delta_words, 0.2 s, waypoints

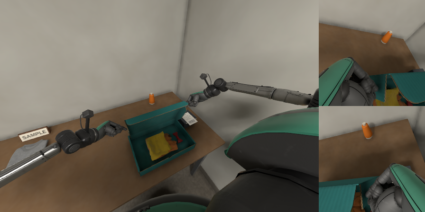R 166 439 486, -62 65 -43, -17 42 89, 0, tips 21 44 81, 17 46 124, 6 44 75, -10 40 66, -23 39 60. L -175 444 323, 82 54 21, 41 -29 -86, 0, tips 21 -44 80, 17 -46 124, 6 -44 74, -10 -40 66, -22 -39 60. Base. Head -26 41. Camera 689, 0 66 75, 100 0 0

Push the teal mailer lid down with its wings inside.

R right 1 down 5 near 6 tipright 1t500500501i499502501m500500500r500500500l500500500 L right 6 down 5 near 4 tipaway 0t500500500i499493502m500501501r500500500l500500500 B500500500
